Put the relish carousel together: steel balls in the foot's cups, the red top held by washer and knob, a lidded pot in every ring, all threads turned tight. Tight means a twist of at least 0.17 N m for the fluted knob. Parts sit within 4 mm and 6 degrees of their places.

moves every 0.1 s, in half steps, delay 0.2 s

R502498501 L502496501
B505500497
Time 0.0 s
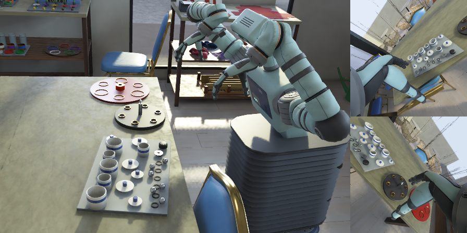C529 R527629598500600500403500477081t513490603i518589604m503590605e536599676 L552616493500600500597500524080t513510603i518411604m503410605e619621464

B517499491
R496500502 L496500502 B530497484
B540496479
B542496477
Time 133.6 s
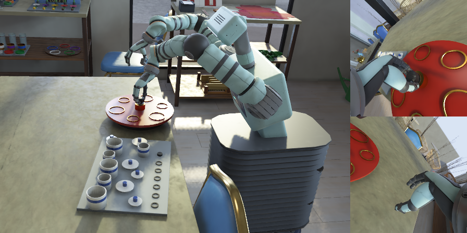C529 R469660660500600500403500476057t513504605i517574605m503574605e546621717 L479675595500600501551499586030t513483604i517440606m503440606e530602556

Lt500501500m500506500
Lt501494499i500506499m500502499
Lt501486497i500512497m501503498
Lt502480495i500515496m501506497
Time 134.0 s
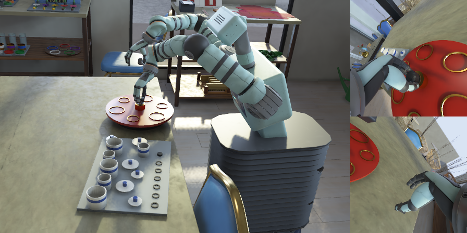C529 R469660659500600500403500476057t513504605i517574605m503574605e546621717 L479675595500600500546500589027t513483605i518441606m503445606e531603559

L503498499502502501500i499515495
L503498499502508501500
L503498499500524500500
L503498499500544500500
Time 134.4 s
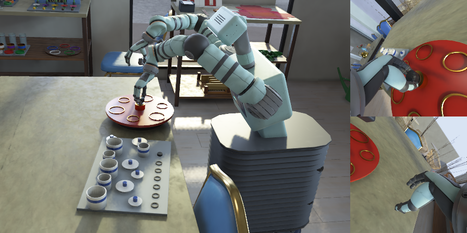C529 R469660659500600500403500476057t513504605i517574605m503574605e546621717 L479675595500600500548499588024t513480604i518443606m504445606e531603559

L503498499500566500500
L503498499500584500500
L503498499501594498500
L503498499501596498500
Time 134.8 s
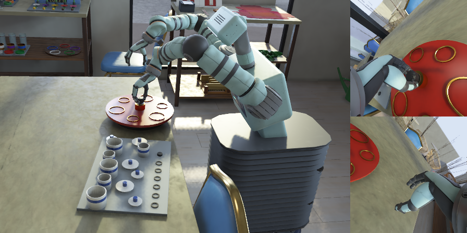C529 R469660659500600500403500476057t513504605i517574605m503574605e546621717 L479675595500600500579500562024t513480604i517443606m504445606e529601550

L504500500502596501500
L505500499502596501500
L505498499501596498500e488560416
L505500499501596498500
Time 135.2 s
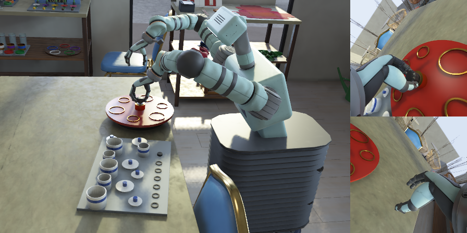C529 R469660659500600500403500476057t513504605i517574605m503574605e546621717 L479675595500600500600500493024t512480604i517443606m504444606e524607528

L505500499501596498500
L504500498501596498500
L504500498501596498500
L504500498501596498500
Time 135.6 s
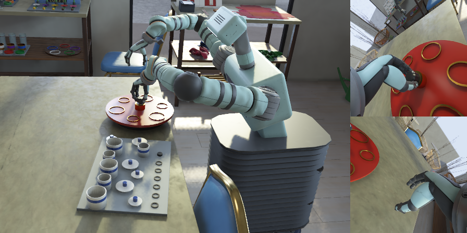C529 R469660660500600500403500476057t513504605i517574605m503574605e546621717 L479675596500600499569499427024t512480604i517442606m503444606e523620511

L504500498501584498500
L504498498501568498500
L504500498501544498500
hold
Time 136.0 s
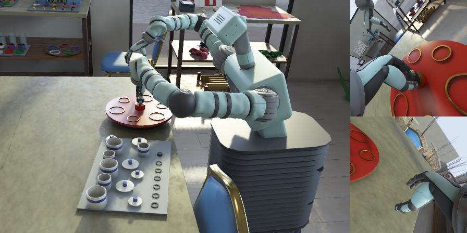C529 R469660660500600500403500476057t513504605i517574605m503574605e546621717 L479675596500600499509499400024t512480604i517442606m503444606e520634511

hold
L505498496500500500500
hold
Lt503484495i500514496m500507497
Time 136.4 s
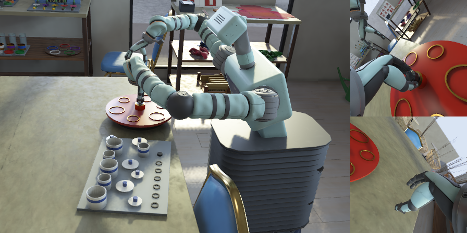C529 R469660660500600500403500476057t513504605i517574605m503574605e546621717 L479675596500600500495500400024t512480604i517442606m503444606e518638514

L504498498498496499500t501493499i500506499m500503499
L504496498498494499500t500501500i499500500m500499500
L504496498500492500500t500501500i500499500
L504498498500490500500t500501500i500499500m500499500
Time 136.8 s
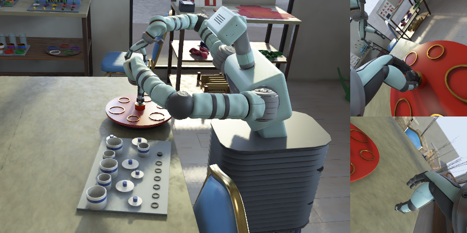C529 R469660660500600500403500476057t513504605i517574605m503574605e546621717 L479675596500600500497500400025t512480604i518442606m503444606e518638513

L504498498500476500500t501502500i500498500m500498500
L504498498500456500500t501504500i500496500m500496500
L502496497500434500500t501505500i500494499m500492499
L501496498500416500500t500503500i500496499m500494499
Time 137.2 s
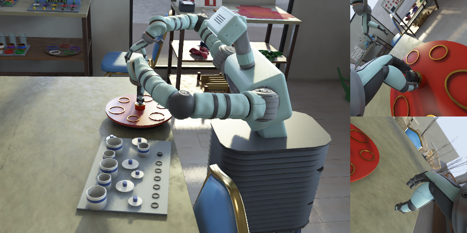C529 R469660659500600500403500476057t513504605i517574605m503574605e546621717 L479675595500600499512499401030t512482604i517439606m503441606e519636512

L503496499500406500500m500497500
L503496499500404500500e513422529
L503496499502406501500i500501500m500501500
L503496499502404501500
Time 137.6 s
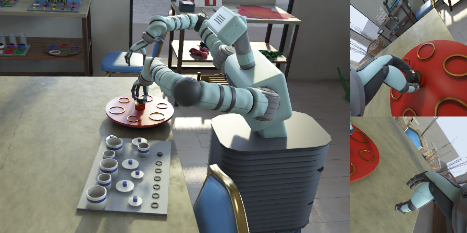C529 R469660659500600500403500476057t513504605i517574605m503574605e546621717 L479675595501600499569499428039t512486604i517435605m503434605e522623510

L503496499500404500500
L500496500500404500500
L501496498500404500500e515456603
L503496499497404501500
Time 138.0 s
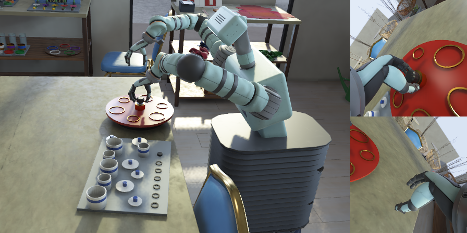C529 R469660659500600500403500476057t513504605i517574605m503574605e546621717 L479675595501600500600499493038t512486604i517436605m503435605e524609523

L504496500497404501500
L504496500500406500500t500499500m500501500
L504496500500420500500t500495500i500504500m500505500
L504496500500438500500
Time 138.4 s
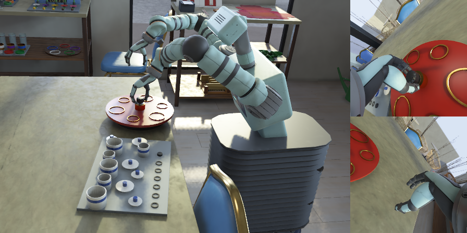C529 R469660660500600500403500476057t513504605i517574605m503574605e546621717 L479675595500600500579500561038t512486604i517436605m503435605e529600545

L504496500500462500500t500495500i500504500m500505500
L503498499500480500500t500496500i500504500m500505500
Lt501499500i500504500m500505500
Lt501501500i500504500m500505500
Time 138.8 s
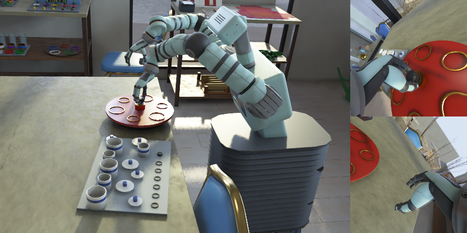C529 R469660660500600500403500476057t513504605i517574605m503574605e546621717 L479675595500600500548500588028t512482604i517440605m503441605e531601559

Lt501497500i500501500m500501500
Lt501489498i500504499m500502499
Lt502481496i500508498m501504498
L503498499500502500500t502480494i500511497m501506497
L503500499500508500500t503480494i500513496m500508497
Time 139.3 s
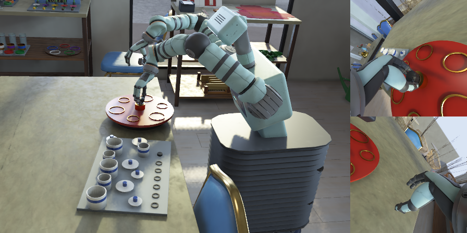C529 R469660659500600500403500476057t513504605i517574605m503574605e546621717 L479675595500600500546500589026t512481605i517442605m503444606e531602560

L501500498500526500500
L501498498501546498500
L502498497501568498500m501507498
L501500498500588500500
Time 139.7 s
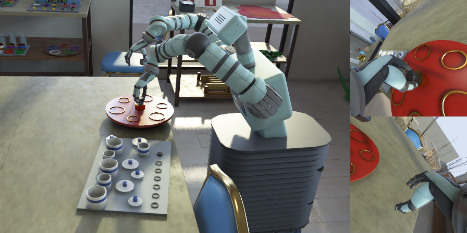C529 R469660659500600500403500476057t513504605i517574605m503574605e546621717 L479675595500600500555500584023t512479604i518442605m503444605e531601558

L503500499500598500500
L503498499501600498500
L503500499503600499500
L503500499503598499500
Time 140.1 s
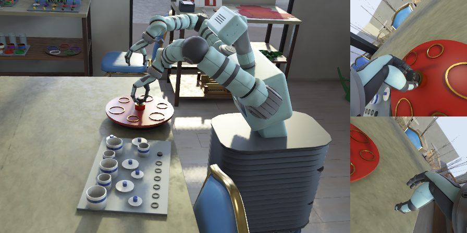C529 R469660659500600500403500476057t513504605i517574605m503574605e546621717 L479675595501600499594500535023t512479604i518442605m503444605e527601539

L504500500500598500500
L504500500500600500500
L504498498503586499500
L504498498503568499500
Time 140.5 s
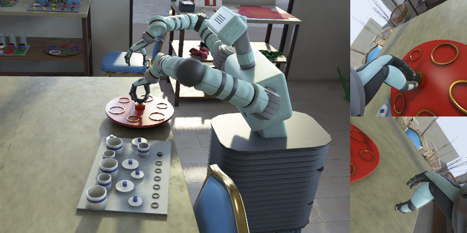C529 R469660659500600500403500476057t513504605i517574605m503574605e546621717 L479675595500600499592499461023t512479604i518442605m504444605e524613517

L503500499501556498500
L503500499501550498500
L505498499501550498500
L505498499500550500500
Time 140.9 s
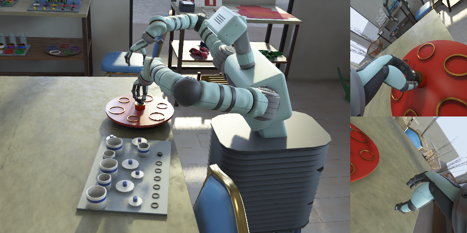C529 R469660660500600500403500476057t513504605i517574605m503574605e546621717 L479675595500600499557499418024t512479604i518442605m504444605e522624509

L504500498500550500500
L505500499501550498500
L505498499501544498500
L504498498500534500500
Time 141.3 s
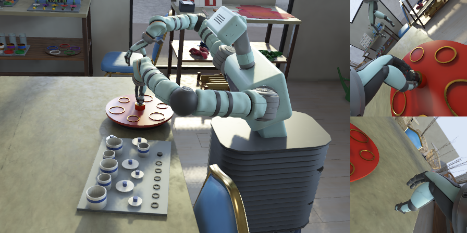C529 R469660660500600500403500476057t513504605i517574605m503574605e546621717 L479675595500600500522500402024t512479604i518442605m504443605e520633510

L505498499500520500500
L505498499498508499500
hold
hold
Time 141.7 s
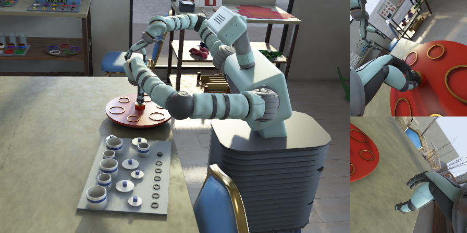C529 R469660660500600500403500476057t513504605i517574605m503574605e546621717 L479675595500600500496500400024t512479604i518442605m503443606e519638513

L504498498500496500500t503488497i499509498m500506498
L504496498500494500500t501497500i500502500m500501500e500492500
L504496498499492502500t500501500i500499500m500499500e501490498
L504498498497486501500t500501500i500499500m500499500
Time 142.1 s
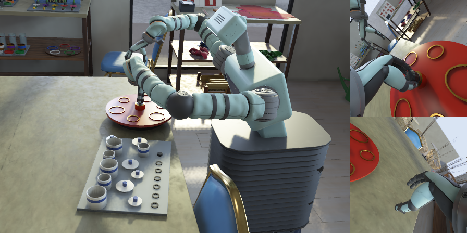C529 R469660660500600500403500476057t513504605i517574605m503574605e546621717 L479675595500600500496500400024t511479604i518442605m503443606e519638513

L504498498498468499500t500501500i500498500m500498500
L504498498500448500500t501502500i500498500m500498500
L504498498500428500500t501506500i500494500m500493500
L503496499500414500500t501505500m500493499
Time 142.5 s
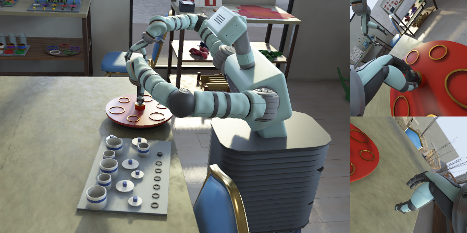C529 R469660660500600500403500476057t513504605i517574605m503574605e546621717 L479675595500600499510499401028t511481604i518440605m503441606e520634511

L503496499500408500500t501503500i499497500m500496499
L503496499500404500500i499500500
L503496499502404501500m500501500
L501496498502404501500
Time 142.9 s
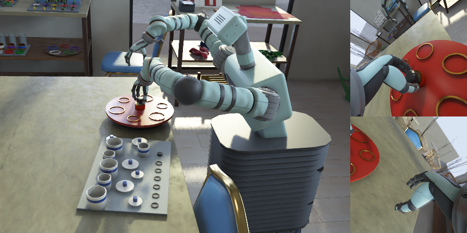C529 R469660659500600500403500476057t513504605i517574605m503574605e546621717 L479675595501600499566499425039t512486604i518435605m503434605e523620510

L501496498499404502500
L501494498497404501500e514450600
L503494499500404500500
L503496499500404500500
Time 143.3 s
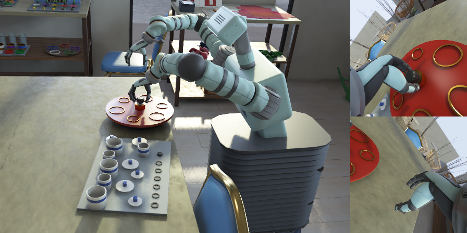C529 R469660659500600500403500476057t513504605i517574605m503574605e546621717 L479675595501600500599499489038t512486604i517435605m503435605e525606525

L503498499497404501500
L504496500498408499500t500497500i500503500m500503500
L505496503500426500500t500495500i500505500m500505500
L503496502500446500500i500505500m500505500
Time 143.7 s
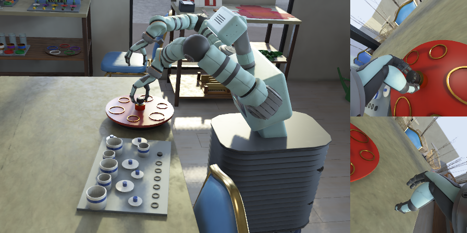C529 R469660659500600500403500476057t513504605i517574605m503574605e546621717 L479675595500600501581500559038t512486604i517435605m503435605e530599548

L503498499500468500500t500496500i500505500m500505500e493524526
L504498498498486499500t500496500i500505500m500505500
L504498498500494500500t500501500i500501500m500505500
L503498499500498500500m500505500
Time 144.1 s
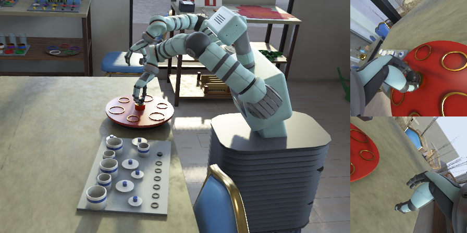C529 R469660660500600500403500476057t513504605i517574605m503574605e546621717 L479675595500600501549500587029t512482604i517441605m503441605e531602559

Lt501495499i500504499m500501499
Lt501487497i500509498m500503498
Lt502481496i500513497m500505498
L503498499500502500500t502481495i499513496m500507498
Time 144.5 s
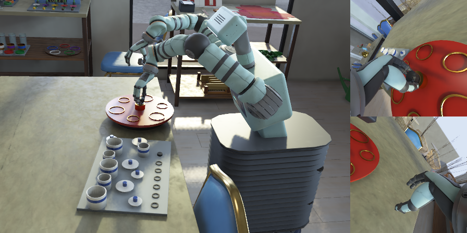C529 R469660659500600500403500476057t513504605i517574605m503574605e546621717 L479675595500600500546500589026t512482604i518442605m503444605e531602560

L504498498500506500500i499513496
L504498498500516500500i499514496e487508483
L503498499500528500500m501506498
L503498499502540501500
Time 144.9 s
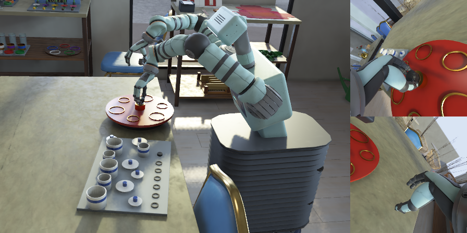C529 R469660660500600500403500476057t513504605i517574605m503574605e546621717 L479675595500600500550500587024t513480604i517443605m503444605e531602559

L503498499502550501500
L503498499500552500500
L503498499500552500500
L503498499501552498500
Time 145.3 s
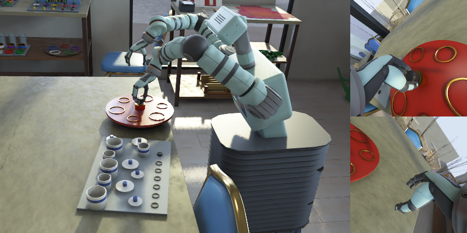C529 R469660659500600500403500476057t513504605i517574605m503574605e546621717 L479675595500600500575500566024t513480604i517442605m503444605e529601551

L503498499501550498500
L503498499500536500500
L504498498500524500500
L503498499500518500500
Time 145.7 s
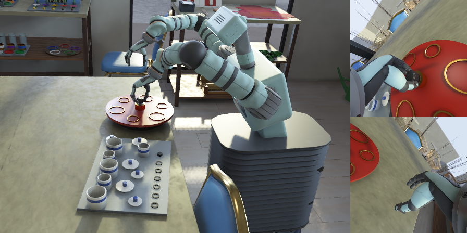C529 R469660659500600500403500476057t513504605i517574605m503574605e546621717 L479675595500600500594500534024t513480604i517442605m503444605e526603539

L503498499500516500500
L504498498503516499500
L504498498503520499500
L503498499500532500500
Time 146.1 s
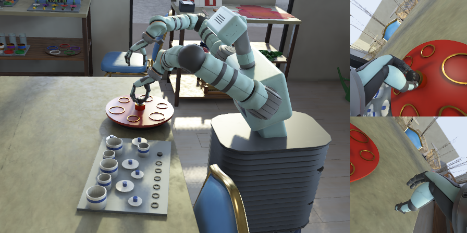C529 R469660659500600500403500476057t513504605i517574605m503574605e546621717 L479675595500600500598500519024t513480604i517442605m503444605e525604534

L503498499500542500500
L504498498500536500500
L504498498500524500500
L503498499500518500500t500482495
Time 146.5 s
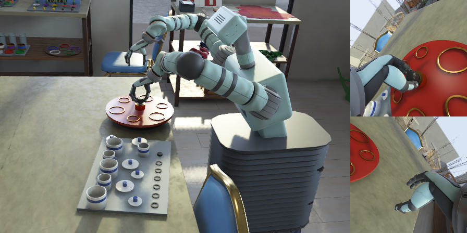C529 R469660659500600500403500476057t513504605i517574605m503574605e546621717 L479675595500600500600500494024t513480604i517442605m503444605e524608526

L504498498501518498500
L504498498501518498500
L504498498500518500500
L504498498500532500500
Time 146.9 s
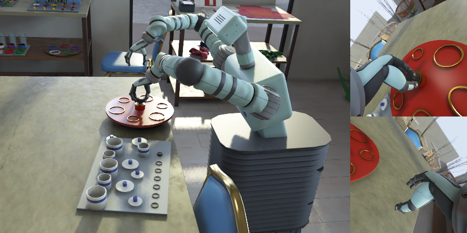C529 R469660660500600500403500476057t513504605i517574605m503574605e546621717 L479675595500600500598500478024t512479604i517442605m503444605e524611521

L504498498500546500500
L504498498500550500500
L504498498501552498500
L504498498501552498500
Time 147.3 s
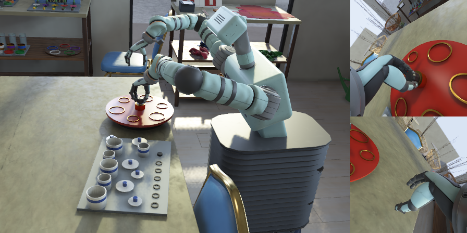C529 R469660659500600500403500476057t513504605i517574605m503574605e546621717 L479675595500600499588500452024t511479604i517442605m503444605e523616515

L504498498500552500500
L502498497500552500500
L504498498501552498500
L504498498501554498500
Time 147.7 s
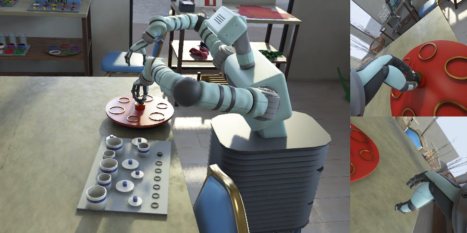C529 R469660660500600500403500476057t513504605i517574605m503574605e546621717 L479675595500600499562500422024t511479604i517442605m503443605e522624509

L504498498500554500500
L504498498500552500500
L504498498500550500500
L504498498500544500500t503483496
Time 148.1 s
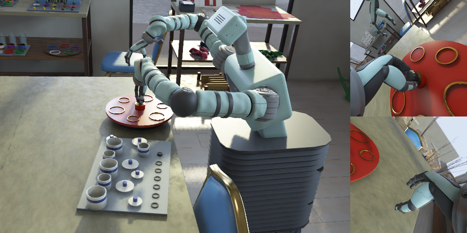C529 R469660660500600500403500476057t513504605i517574605m503574605e546621717 L479675595500600500526500403024t511479604i517442605m503443605e521632509

L504498498500534500500
L504498498500518500500
hold
hold
